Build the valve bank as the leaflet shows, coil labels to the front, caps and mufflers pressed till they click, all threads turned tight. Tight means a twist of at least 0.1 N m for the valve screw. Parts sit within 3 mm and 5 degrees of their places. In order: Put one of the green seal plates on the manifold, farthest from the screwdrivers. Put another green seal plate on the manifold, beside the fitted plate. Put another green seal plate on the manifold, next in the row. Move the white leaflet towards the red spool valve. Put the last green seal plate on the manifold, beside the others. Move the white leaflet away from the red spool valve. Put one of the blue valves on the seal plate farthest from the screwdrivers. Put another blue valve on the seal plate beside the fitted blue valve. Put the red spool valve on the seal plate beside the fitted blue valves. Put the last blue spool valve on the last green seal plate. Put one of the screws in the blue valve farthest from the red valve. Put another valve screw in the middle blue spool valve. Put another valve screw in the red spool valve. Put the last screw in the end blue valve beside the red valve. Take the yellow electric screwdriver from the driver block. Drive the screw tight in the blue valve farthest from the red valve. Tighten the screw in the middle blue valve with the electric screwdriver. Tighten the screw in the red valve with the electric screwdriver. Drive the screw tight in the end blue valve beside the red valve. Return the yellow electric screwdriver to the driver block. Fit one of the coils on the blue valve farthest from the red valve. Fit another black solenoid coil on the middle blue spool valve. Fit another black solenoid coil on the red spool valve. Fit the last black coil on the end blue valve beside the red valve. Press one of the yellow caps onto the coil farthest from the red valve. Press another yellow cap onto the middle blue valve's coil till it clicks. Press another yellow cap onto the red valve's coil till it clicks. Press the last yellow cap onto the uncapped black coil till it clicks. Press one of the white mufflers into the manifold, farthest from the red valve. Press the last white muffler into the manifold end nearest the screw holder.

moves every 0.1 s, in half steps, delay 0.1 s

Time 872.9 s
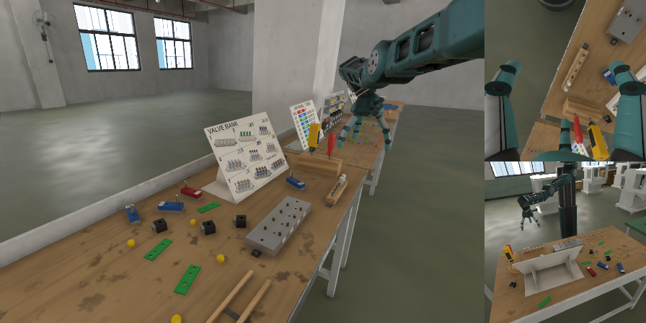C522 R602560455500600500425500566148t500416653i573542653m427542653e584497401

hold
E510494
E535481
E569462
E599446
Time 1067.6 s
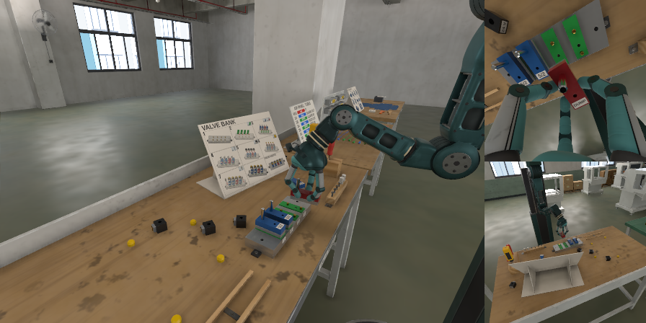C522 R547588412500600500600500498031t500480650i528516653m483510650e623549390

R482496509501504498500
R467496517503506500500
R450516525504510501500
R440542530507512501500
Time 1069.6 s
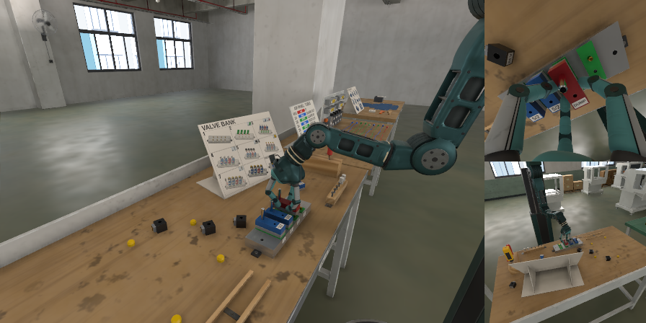C522 R533601419500600504599500490031t500480650i528516653m483510650e613548393

R504504501
R502506501
R500508500
R500510500
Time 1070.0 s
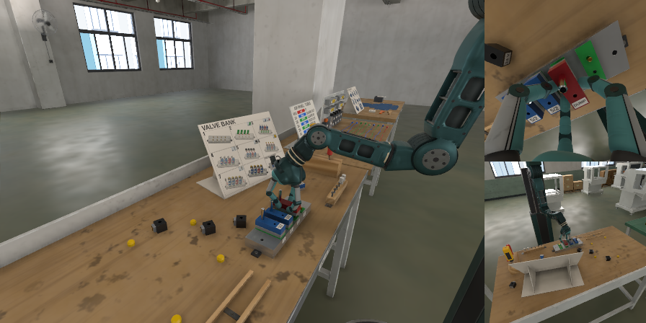C522 R534602419500600504599500490031t500480650i528516653m483510650e614548393

R500510500
R500508500
R500508500
R500508500
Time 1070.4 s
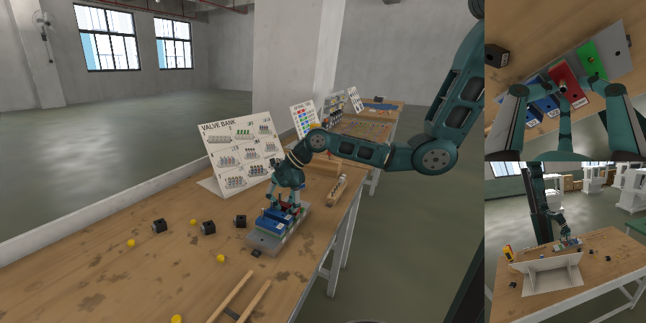C522 R534604419500600504599500490031t500480650i528516653m483510650e614548393

hold
hold
hold
R502502501t500502499i487493495m506497497
Rt500497501i492495498m499500500
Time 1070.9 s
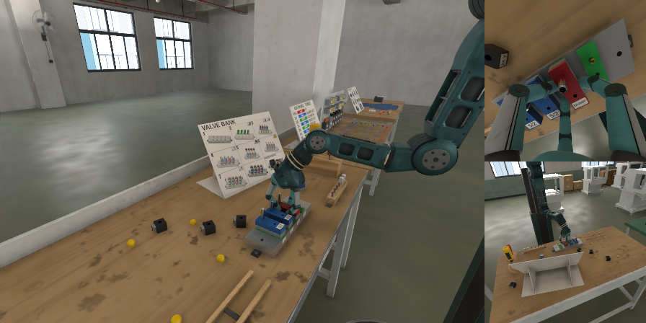C522 R534605419500600504599500490031t500480650i528516653m483510650e614548393

Rt500491502i498499499m492505502
Rt500490502i499500500m490506502
Rt500491502m490506502
Rt500496501m492505502
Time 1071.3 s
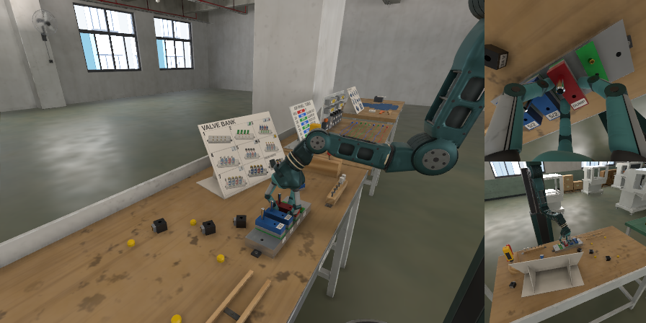C522 R534605420500600505599500490042t500470652i527516652m477513652e614548393

R501500498t500499500m493504501
R503500503m494504501
R502490504
R500470503
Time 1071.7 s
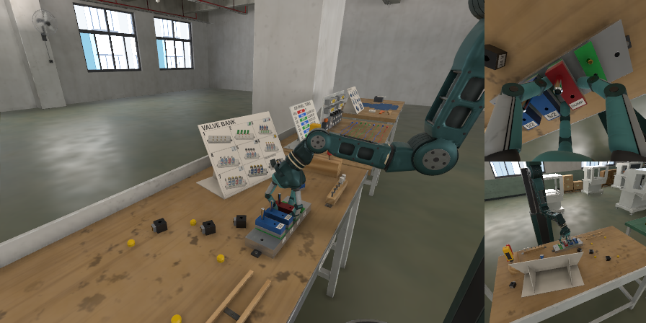C522 R535605420500600504599500490048t500468653i527516653m470517653e614549393

R505444515499504502500t500501500m502499500
R513424537499508502500m503498500
R519426564498514499500
R525444585498518499500
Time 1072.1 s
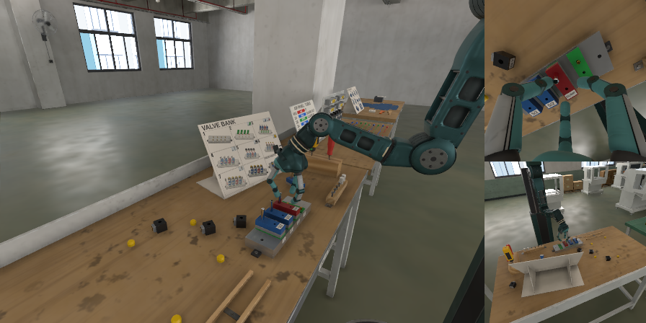C522 R536592425499600504599501486047t500468653i527516653m471517653e614548394

R530464597497520500500
R531476605497520500500
R533488607498520499500
R533496607500518500500
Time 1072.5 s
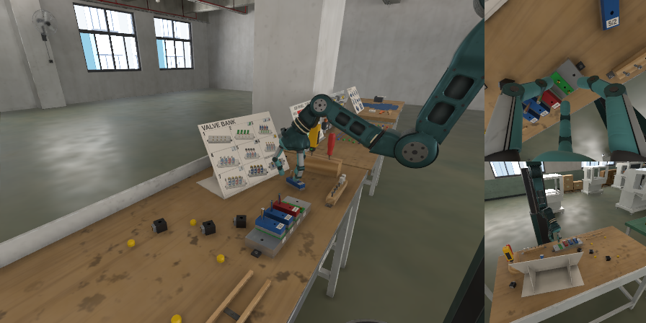C522 R543585447499600501596501471046t500469653i527516653m472516653e610547401

R534504605500518500500
R532512604500516500500
R532524601498514499500
R530538597498514499500
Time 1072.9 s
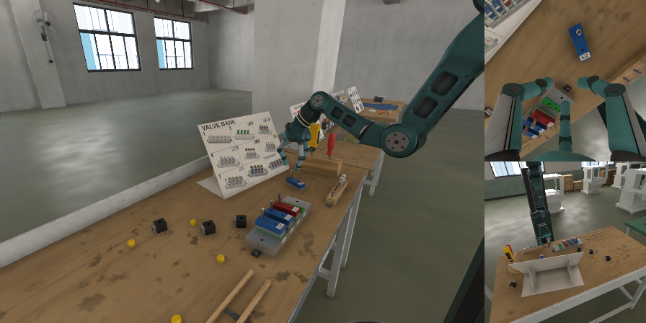C522 R550587469500600500591500459046t500469653i527516653m472516653e607545411

R523548578500510500500
R513552543502506501500
R505544515
R502530501
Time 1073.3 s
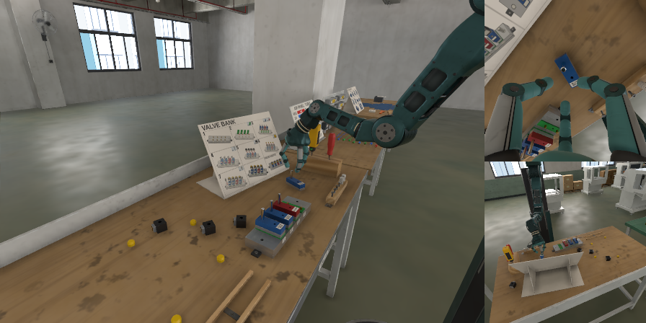C522 R554597483500600499588500453046t500469653i527516653m472516653e606541420

R498516499
hold
hold
hold
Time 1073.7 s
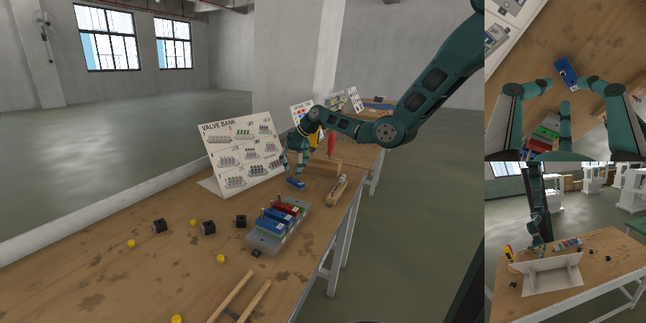C522 R554600483500600499588500453046t500469653i527516653m472516653e606541420

hold
hold
R503512500501500498500t500495500i505503500m496502500
R504526498
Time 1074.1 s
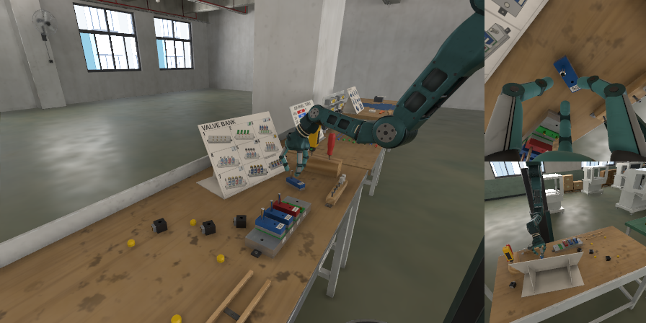C522 R554600483500600500588500453046t500469653i527516653m472516653e606541420

R503534500
R502536501t500498500
R500536500
R500536500
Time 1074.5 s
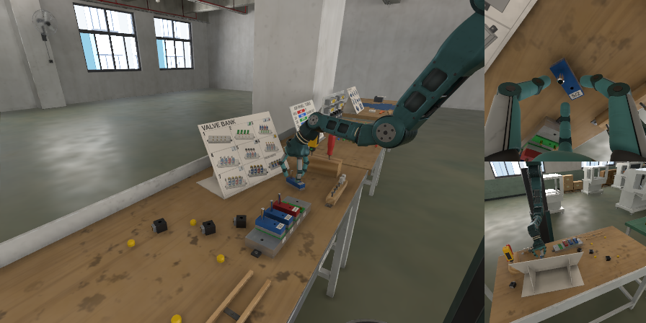C522 R555607483500600500588500453056t500463653i532518653m469518653e606541420

R500528500
R500520500
R500510500
hold
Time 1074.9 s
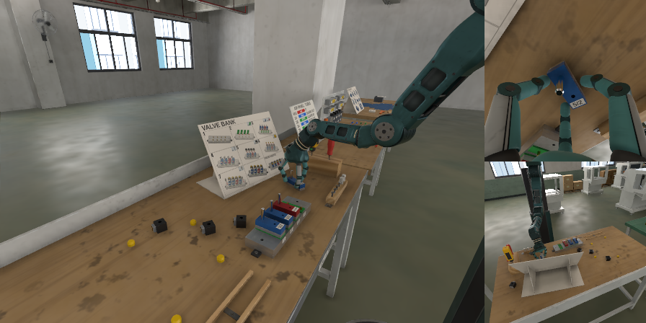C522 R555613483500600500588500453057t500463653i532518653m469518653e605541421

R500500500
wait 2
Rt500506500i495497500m505497500
hold
Rt500506500m505497500
Rt500506500i495497500m505497500
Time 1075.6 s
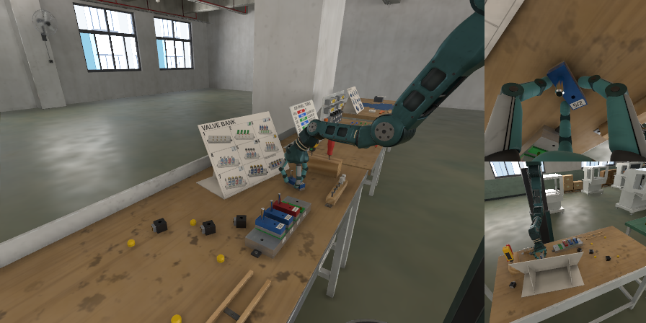C522 R555613483500600500588500453047t500468653i528516653m472516653e605541421

Rt500506500m505497500
Rt500503500i495497500m506497500
Rt500500499i500500499m506497499
Ri500500499m507496499
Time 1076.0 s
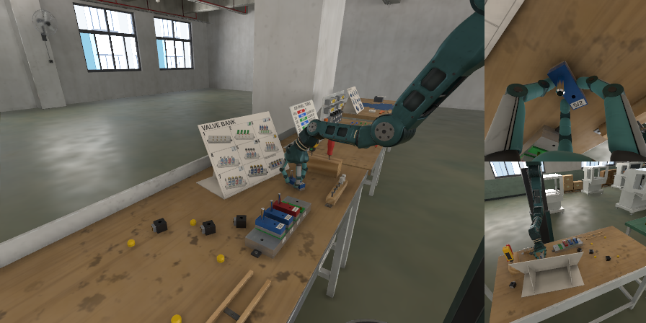C522 R555613483500600500588500453040t500473653i526515653m476514654e605541421

Rm507496499
Rt500504499i493496498m505497497
Rt500508498i488493496m508495495
Rt500511496i484491494m512493493
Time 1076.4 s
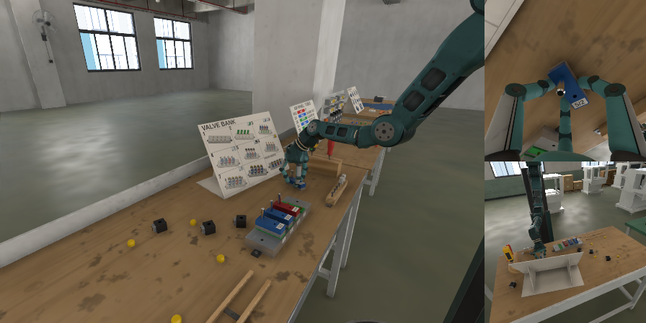C522 R555613483500600500588500453036t500474652i527516653m481511652e605541421

Rt500509497
hold
Rm509495496
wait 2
R500476497
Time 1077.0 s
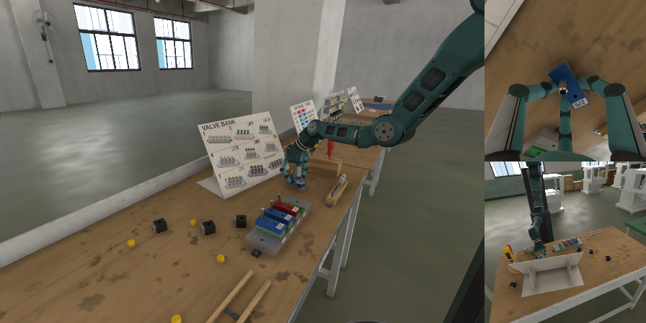C522 R555613483500600500588500453031t500479651i527516653m483510651e605541421

R498452487500498500500
R488434458500492500500
R480428425501488498500
R474438399501484498500
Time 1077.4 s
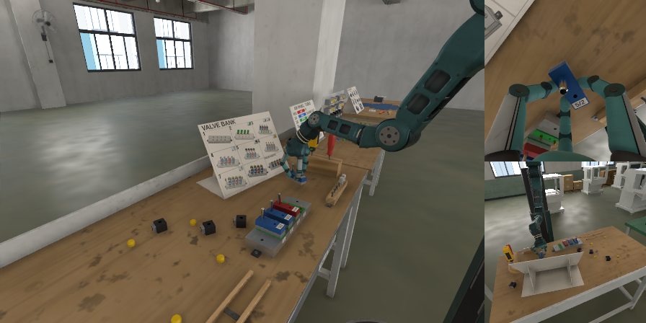C522 R553603477500600500590500457031t500479651i527516653m483510651e607543417

R471456386501480498500
R471472383501478498500
R469484379501476498500
R469498379500474497500
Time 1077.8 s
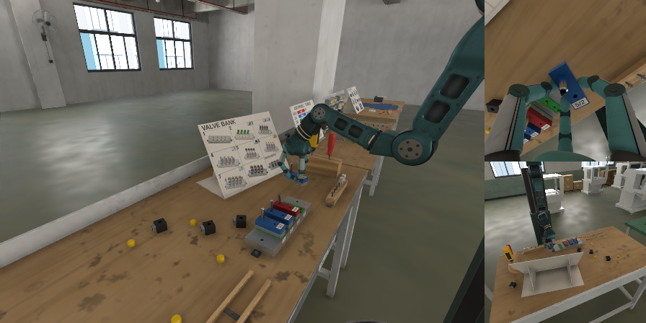C522 R547594453501600503596500470031t500479651i527516653m483510651e611547404

R471508386500474497500
R479522411498478499500
R486530443499486502500
R492528475499494502500
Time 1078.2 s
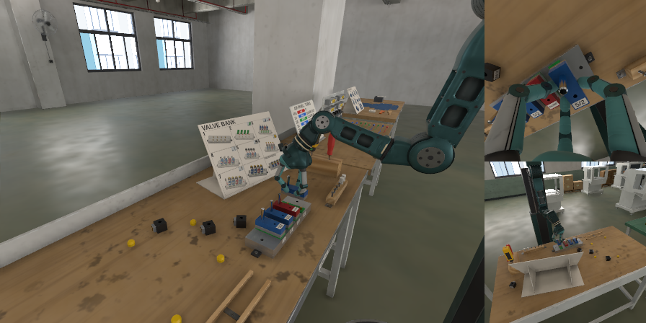C522 R542597432502600504599499487031t500479650i527516653m483510651e615548395

R498522493
hold
hold
hold
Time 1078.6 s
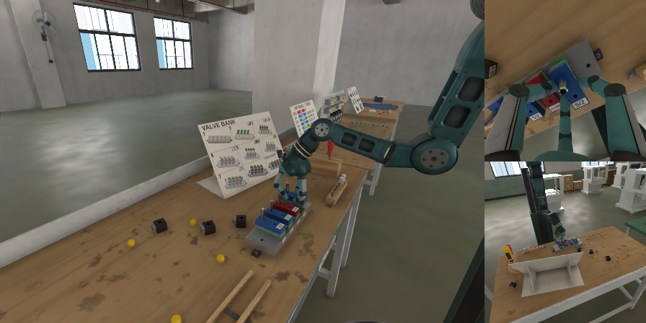C522 R541600430501600503599499489031t500479650i527516653m483510651e616549394

R500500500
hold
hold
hold
R500480500
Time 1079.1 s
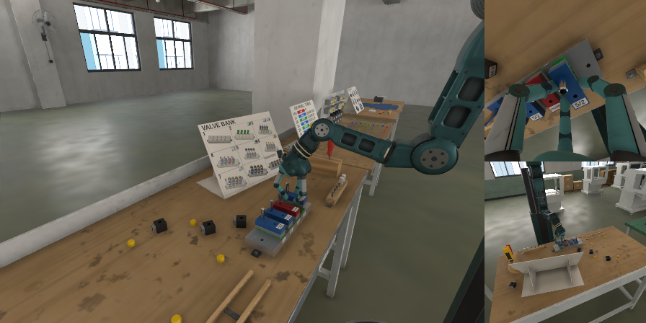C522 R541601430501600503599499488031t500479650i527516653m483510651e616549394

R503460505
R516450527500508500500
R531452553500518500500
R544470572499526502500
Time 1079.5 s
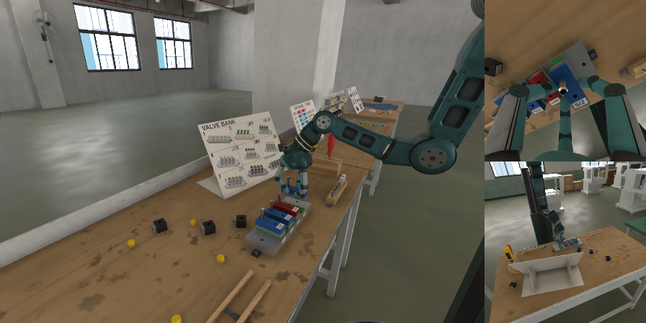C522 R543594432501600503599499486031t500479650i527516653m483510651e616549395

R549494581497530500500
R551512585497530500500
R549522584499530502500
R546540576500526500500
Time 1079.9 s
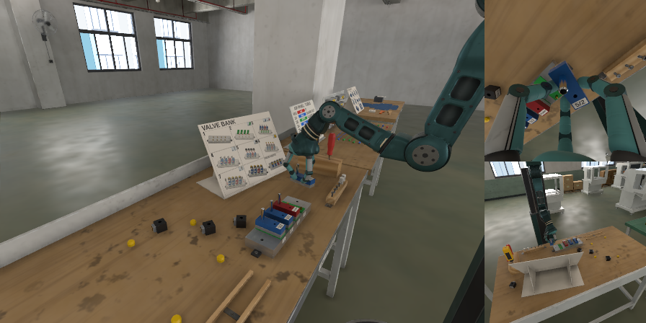C522 R553591449500600501594500466031t500479650i527516653m483510651e616548398

R539554565500522500500
R527556542500514500500
R511548518
R502534504503502500500
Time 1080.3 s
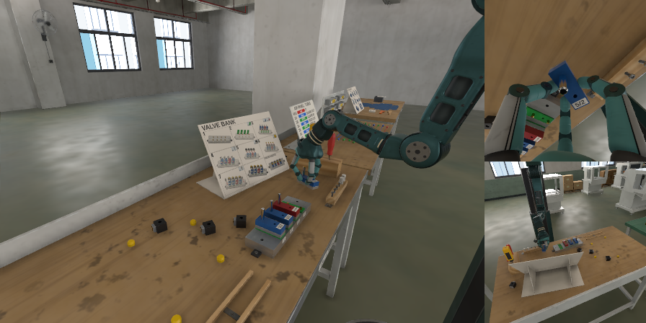C522 R561602462500600499587500451031t500479650i527516653m483510651e616548402

R500520500
hold
hold
R500500500
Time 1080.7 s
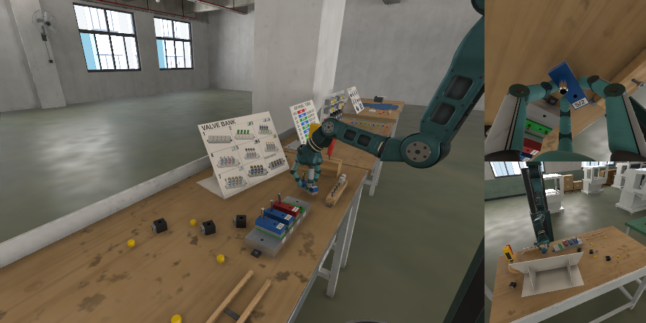C522 R561607463500600500587500450031t500479650i527516653m483510651e617548401

hold
hold
hold
R500500500
R500506500
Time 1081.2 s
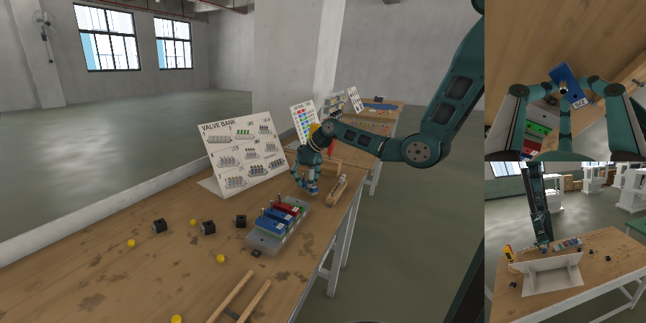C522 R561607463500600500587500450031t500479650i527516653m483510651e617548401

R500510500
R500510500
R500510500
R500510500
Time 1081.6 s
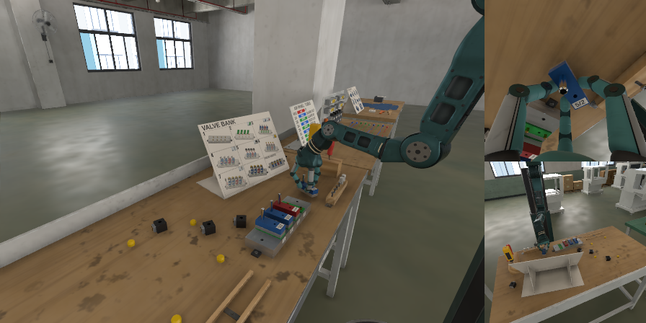C522 R561609463500600500587500450031t500479650i527516653m483510651e617548401

R498510499
R498510499
R500510500
R500510500
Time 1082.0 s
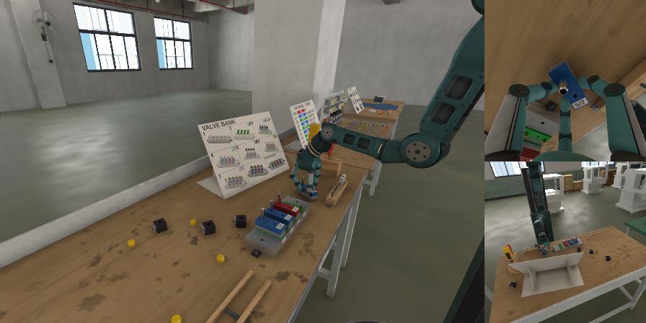C522 R561612463500600500587500450031t500479650i527516653m483510651e616548401

R501508498498500499500
hold
R500500500500500500500
hold
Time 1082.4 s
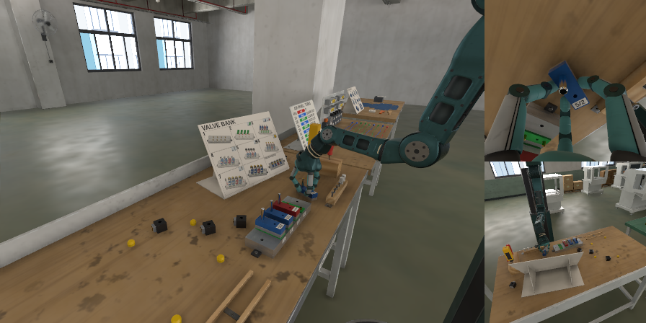C522 R561613463501600500587499450031t500479650i527516653m483510651e616548402

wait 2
Rt500502499i486492495m507496497
Rt500495500i493496497m498501499
Rt500487502i501501499m488507501
Rt500485502i504503500m485508502
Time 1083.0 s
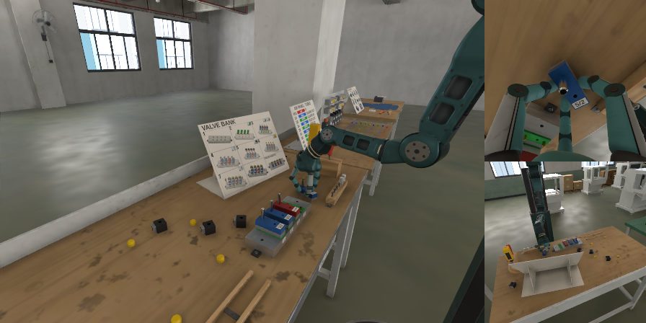C522 R561613463500600500587500450034t500476651i528516653m482511651e616548402

Rt500487502i505503500m486508502
R500500500t500495500m493504500
Rt500499500m498501500
hold
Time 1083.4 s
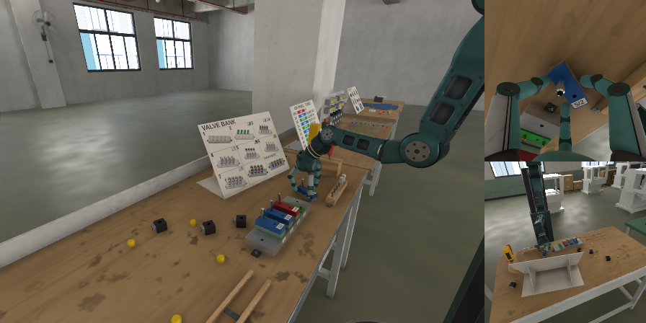C522 R561613463500600500587500450058t500463652i532519653m468519652e616548402

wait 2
R500480500i499500500
R500456500500494500500
R506438500500470500500
R510434501500442500500
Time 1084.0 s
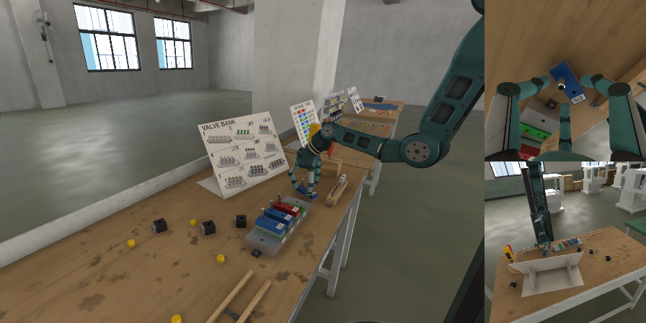C522 R561609463500600500588500452058t500463652i532519653m468519652e616548402

R513446503500422500500
R515466505498414499500
R515482505497410500500
R513492503497412500500
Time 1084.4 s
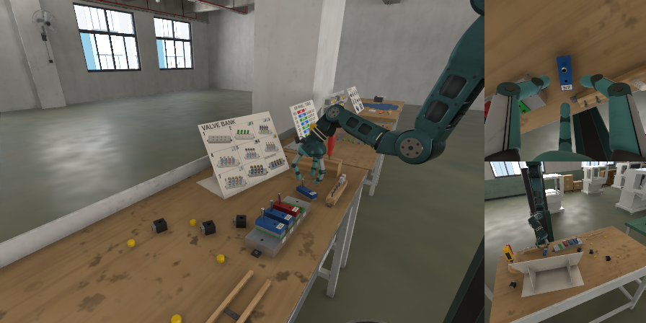C522 R564597463500600501600500502057t500463652i532518653m468519652e615547407

R510504501497432500500
R506514500498456499500
R504518498498478499500
R503516500
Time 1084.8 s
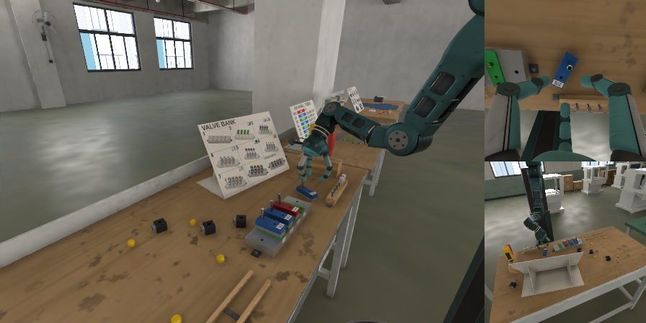C522 R566598463500600500587500550057t500463652i532518653m468519652e612545414

hold
hold
R500500500
hold
hold
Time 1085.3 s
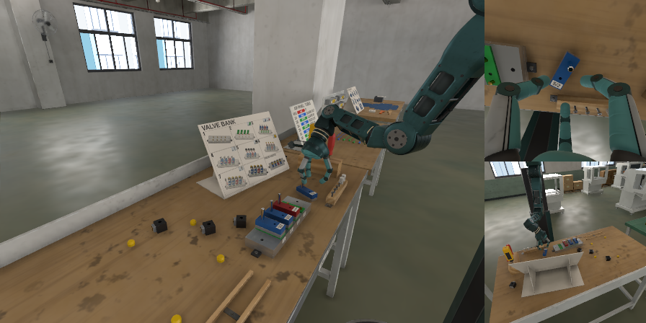C522 R567600463500600500585500553057t500463652i532518653m468519652e612544415

R497504503
R496510507502500501500
R497518510
R497526510
R498530506500498500500
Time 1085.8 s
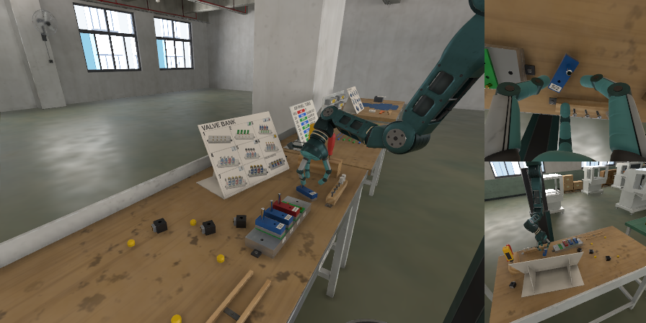C522 R566602465500600500585500553057t500463652i532518653m468519652e612544416

R500532503
R500534500
R500534500
R500526500
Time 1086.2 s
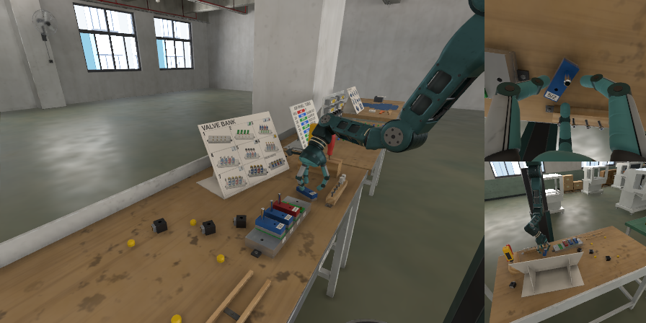C522 R566609465500600500584500554057t500463652i532518653m468519652e611543417

R500518500
hold
hold
R500500500
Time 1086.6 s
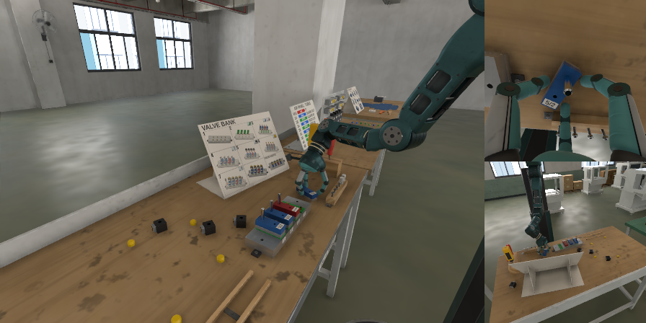C522 R566613466500600500584500554057t500463652i532518653m468519652e611543418

hold
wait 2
Rt500505500i496497500m504497500
hold
Rt500505500i496497500m504497500
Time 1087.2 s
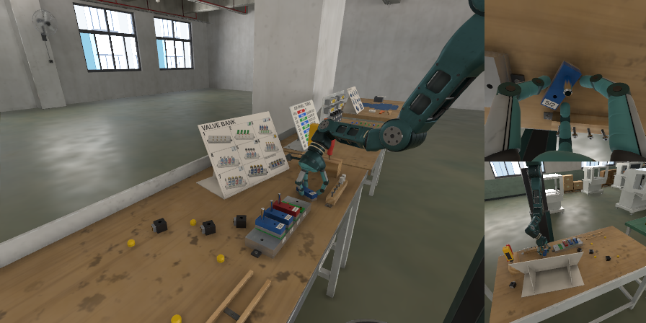C522 R566613466500600500584500554053t500465652i530517653m470517653e611543418

Rt500501500i496497500m504497500
Rt500499500i496497500m504497500
Ri496497500m504497500
Ri495497500m504497500
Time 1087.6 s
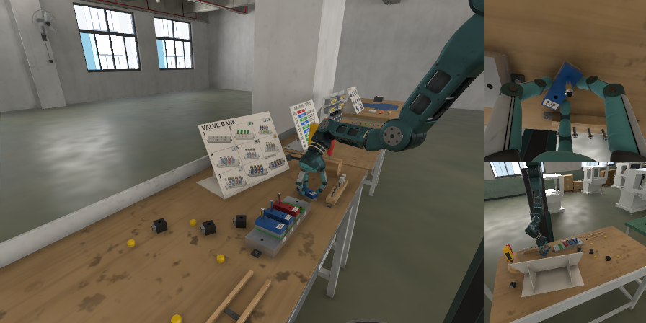C522 R566613466500600500584500554044t500467653i525514653m475514652e611543418

Ri496497500m504497500
Ri495497500m504497500
Ri495497500m504497500
Ri495497500m505497500
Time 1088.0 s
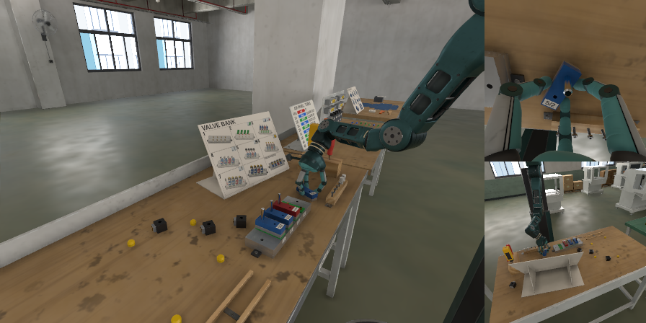C522 R566613466500600500584500554037t500466653i520512653m480512653e611543418

Ri500500499m505497500
Rm505497500
Rm506497500
Rm506496499
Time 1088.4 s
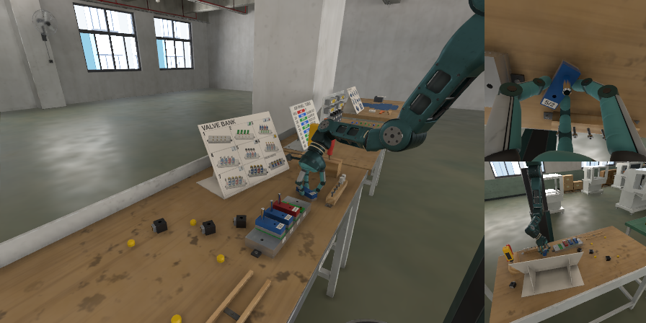C522 R566613466500600500584500554034t500465653i519511652m484509653e611543418

Rt500504499i497498499m505497497
Rt500509498i492495497m508495495
Rt500513496i488493495m511493493
hold
